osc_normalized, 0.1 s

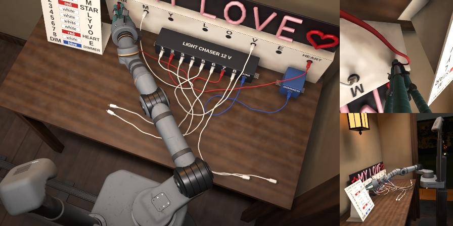R 784 444 157, 79 52 -32, -61 64 -47, 15. Base. Camera -75 -123 1522, 34 14 -93, 35 -94 -1

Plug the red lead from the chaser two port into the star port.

[0.020, 0.000, 0.001, 0.000, 0.000, 0.000, 0.87, 0.000, 0.000, 0.000]
